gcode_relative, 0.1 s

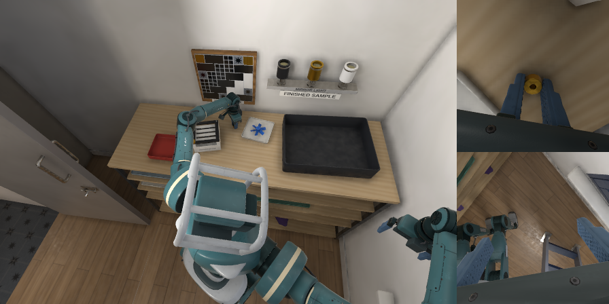R 362 -441 283, 0 0 -100, 0 -100 0, 110. L 560 430 15, 0 0 -100, 42 91 0, 22. Base. Camera -67 -175 1055, 37 41 -84, 66 -75 -7

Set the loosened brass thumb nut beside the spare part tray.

T2 G91 G1 X-0.1 Y0.3 Z0.0 A0.0 B0.0 C0.0 S36.7
